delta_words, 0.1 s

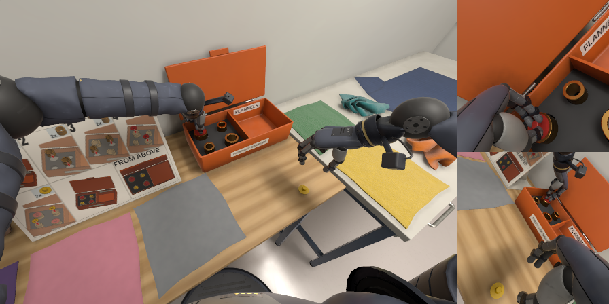R 241 400 293, 0 100 0, -85 0 52, 47, tips 15 16 125, 24 78 126, 6 78 126, -10 40 66, -21 39 60. L -103 448 487, 0 100 0, 23 0 -97, 4, tips 16 -36 123, 24 -54 125, 5 -56 125, -10 -43 56, -22 -42 51. Base. Head -8 50. Camera 1385, 0 77 64, 100 0 0

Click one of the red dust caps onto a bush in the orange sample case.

R right 0 close 1t500500500i500500500m500500500r500500500l500500500 L up 1 tipaway 0 close 4t501485495i498508497m500509496r500500500l501501501 B500500500
